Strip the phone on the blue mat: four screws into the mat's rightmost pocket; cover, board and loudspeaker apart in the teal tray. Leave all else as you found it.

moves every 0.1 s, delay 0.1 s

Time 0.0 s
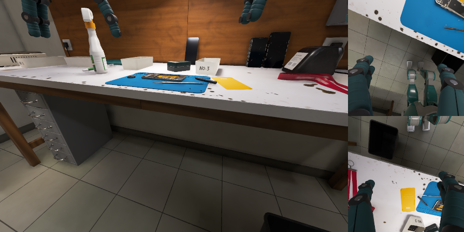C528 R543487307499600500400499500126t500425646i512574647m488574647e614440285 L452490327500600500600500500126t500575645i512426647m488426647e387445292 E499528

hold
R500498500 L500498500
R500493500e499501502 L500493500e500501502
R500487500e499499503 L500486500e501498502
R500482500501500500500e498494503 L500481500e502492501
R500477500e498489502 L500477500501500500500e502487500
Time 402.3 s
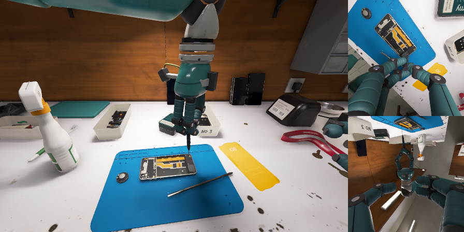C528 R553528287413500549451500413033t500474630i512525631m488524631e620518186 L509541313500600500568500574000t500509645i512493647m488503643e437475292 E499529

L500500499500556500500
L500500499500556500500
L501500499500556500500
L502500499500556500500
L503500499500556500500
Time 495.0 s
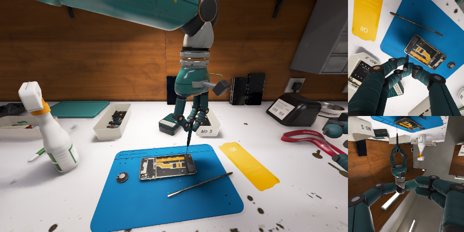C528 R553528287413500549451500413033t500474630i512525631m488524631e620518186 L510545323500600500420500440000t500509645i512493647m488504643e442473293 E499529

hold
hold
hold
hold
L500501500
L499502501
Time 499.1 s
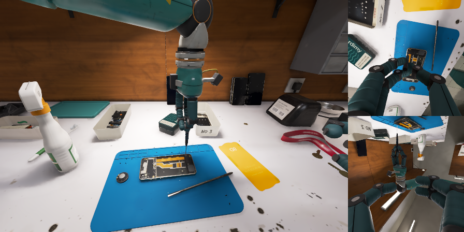C528 R553528287413500549451500413033t500474630i512525631m488524631e620518186 L507545324500600500525500403000t500509645i512493647m488504643e440474293 E499529

L499501499500482500500
L499501499500483500500
L498501499500483500500
L499501499500484500500
L499501499500490500500
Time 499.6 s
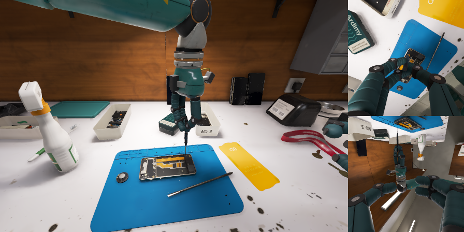C528 R553528287413500549451500413033t500474630i512525631m488524631e620518186 L507545323500600500555500417000t500509645i512493647m488504643e439474293 E499529

hold
L500501500
hold
hold
hold
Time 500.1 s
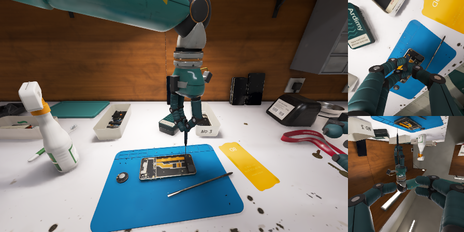C528 R553528287413500549451500413033t500474630i512525631m488524631e620518186 L506545323500600500560500420000t500509645i512493647m488504643e439474293 E499529

hold
hold
L500501500500498500500
L500501499500492500500
L499501499500486500500
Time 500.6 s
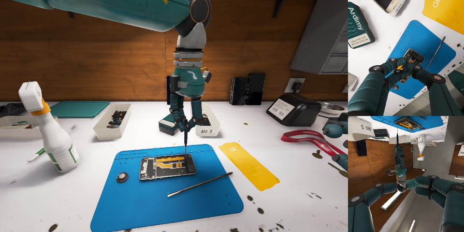C528 R553528287413500549451500413033t500474630i512525631m488524631e620518186 L506545323500600500562500422000t500509645i512493647m488504643e439474293 E499529

L499502499500484500500
L499501499500483500500
L499501498500482500500
L499501498500482500500
L499501498500483500500
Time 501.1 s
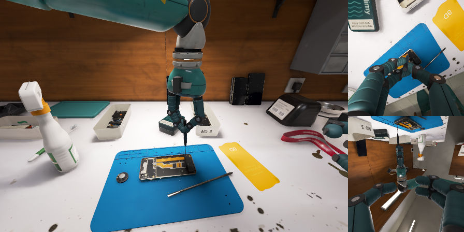C528 R553528287413500549451500413033t500474630i512525631m488524631e620518186 L506545322500600500583500445000t500509645i512493647m488504643e438475293 E499529

L500501499500483501500
L500501499500483501500
L500501499500483500500
L500501499500482500500
L500501499500482500500
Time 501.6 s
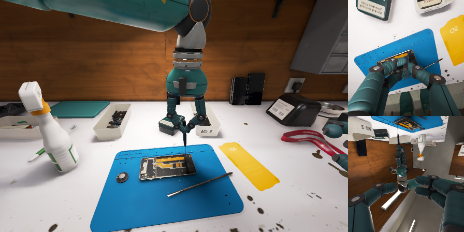C528 R553528287413500549451500413033t500474630i512525631m488524631e620518186 L506545322500600500597500474000t500509645i512493647m488504643e438475293 E499529

L500501499500483500500
L500501499500483500500
L500501498500483500500
L500501498500484500500
L500501499500490500500
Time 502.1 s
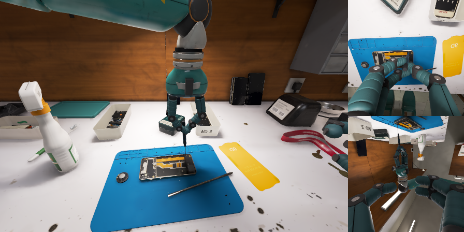C528 R553528287413500549451500413033t500474630i512525631m488524631e620518186 L506545321500600500600500506000t500509645i512493647m488504643e437475292 E499529

hold
hold
hold
hold
hold
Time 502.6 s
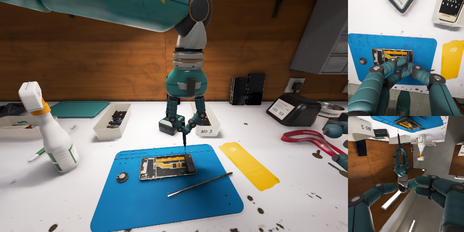C528 R553528287413500549451500413033t500474630i512525631m488524631e620518186 L506545321500600500599500512000t500509645i512493647m488504643e437475292 E499529

hold
hold
Li500516493
hold
hold
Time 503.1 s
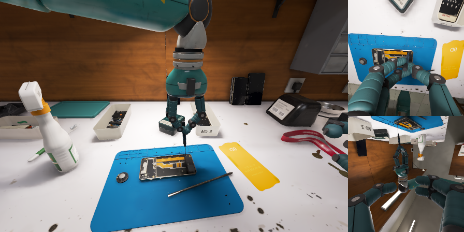C528 R553528287413500549451500413033t500474630i512525631m488524631e620518186 L506545321500600500599500512000t500509645i512493647m488504643e437475292 E499529

L500499500
L500497500
L500495501
L500494501
hold
hold
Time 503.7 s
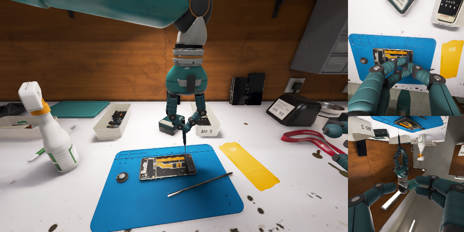C528 R553528287413500549451500413033t500474630i512525631m488524631e620518186 L506543321500600500599500512000t500509645i512493647m488504643e437474293 E499529

L500500500
hold
L500499500
L500498500
L496498500500510500500
L487499501500530500500
L480500502499545500500
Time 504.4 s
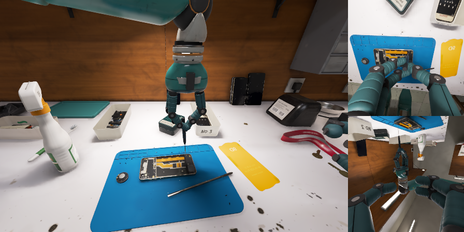C528 R553528287413500549451500413033t500474630i512525631m488524631e620518186 L505542321500600500600500506000t500509645i512493647m488504643e436474293 E499529

L478500502499550500500
L480500500500551500500
L481500500500551500500
L481500501499551500500
L481500501499551500500
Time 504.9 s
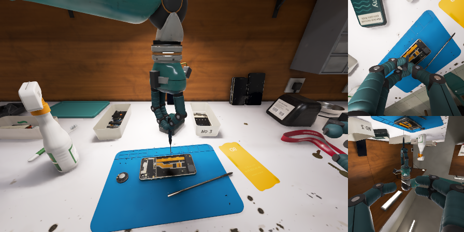C528 R553528287413500549451500413033t500474630i512525631m488524631e620518186 L495542322500600500567500426000t500509645i512493647m488504643e426472292 E499529

L481501499500551500500
L482501498500551500500
L482500498499551500500
L482500498499551500500
L486500497500551500500
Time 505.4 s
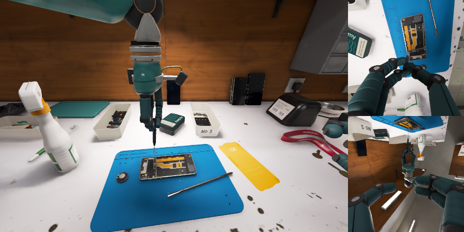C528 R553528287413500549451500413033t500474630i512525631m488524631e620518186 L484542321500600500478500402000t500509645i512493647m488504643e417471290 E499529

L495500497500551500500
L502499498500542501500
L503499499500522501500
hold
hold
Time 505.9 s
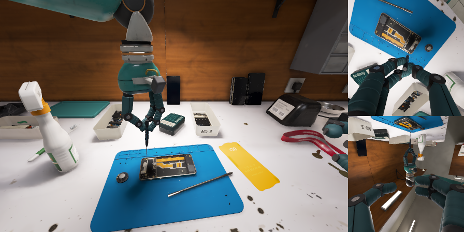C528 R553528287413500549451500413033t500474630i512525631m488524631e620518186 L482542320499600500417500445000t500509645i512493647m488504643e414470289 E499529

hold
L500501499
L500503499
L500504499
L500503499
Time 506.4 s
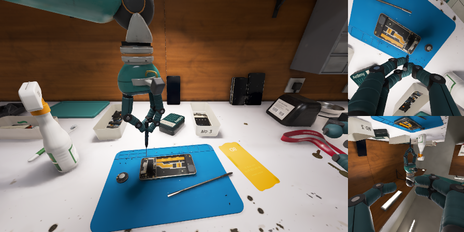C528 R553528287413500549451500413033t500474630i512525631m488524631e620518186 L481543320499600500416500445000t500509645i512493647m488504643e414470289 E499529

L500503500
L500502500
L500502500
L500502500i500517491
L500503500
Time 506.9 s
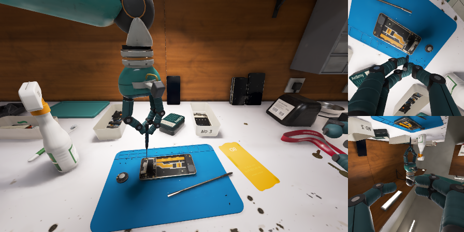C528 R553528287413500549451500413033t500474630i512525631m488524631e620518186 L481544320499600500417500445000t500509645i512493647m488504643e414471289 E499529

L500502500
L500502500
L500502500
hold
L500500500
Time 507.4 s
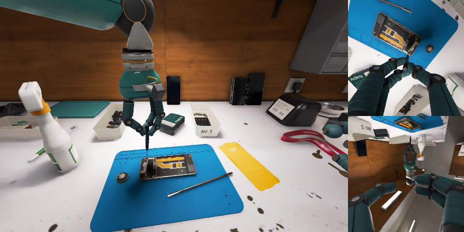C528 R553528287413500549451500413033t500474630i512525631m488524631e620518186 L482545320499600500417500445000t500509645i512493647m488504643e415472289 E499529

hold
hold
hold
hold
hold
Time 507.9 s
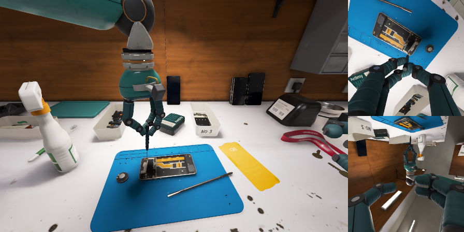C528 R553528287413500549451500413033t500474630i512525631m488524631e620518186 L482545320499600500417500445000t500509645i512493647m488504643e415472289 E499529

hold
L500498500
L500495500
L500493500
L500494500
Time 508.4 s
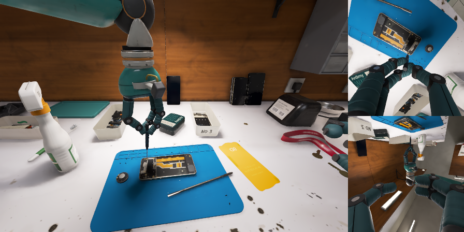C528 R553528287413500549451500413033t500474630i512525631m488524631e620518186 L482544320499600500417500445000t500509645i512493647m488504643e415471289 E499529

hold
L500499500
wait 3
L499502501
L499503501
L499503500
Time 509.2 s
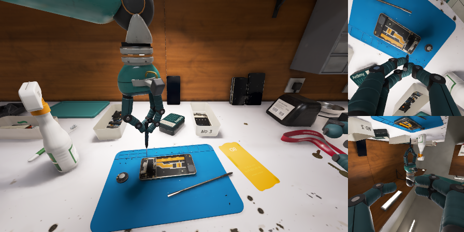C528 R553528287413500549451500413033t500474630i512525631m488524631e620518186 L481543320499600500417500445000t500509645i512493647m488504643e414471289 E499529

L500502500
L500502500
L500503500
L500503500
L500502500
